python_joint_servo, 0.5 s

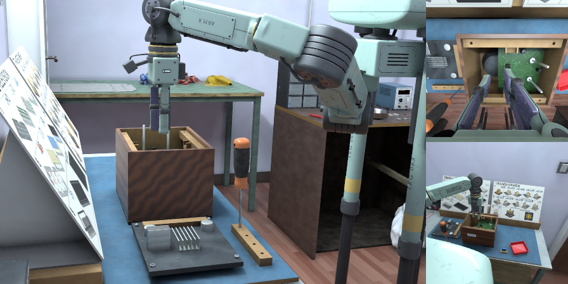R joints -58 113 75 101 65 100 -50, 689 18 208, 0 1 -100, 4 -100 -1, 26. Torso joints 612. Base. Camera 868 1120 441, -25 -94 -24, -97 25 4
arm.servo_j([-1.005, 1.974, 1.307, 1.756, 1.126, 1.740, -0.878])
arm.gripper.move(0.026)
torso.move(0.612)
base.move(0.000, 0.000, 0.000)

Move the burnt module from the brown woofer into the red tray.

arm.servo_j([-0.958, 1.962, 1.341, 1.814, 1.135, 1.685, -0.964])
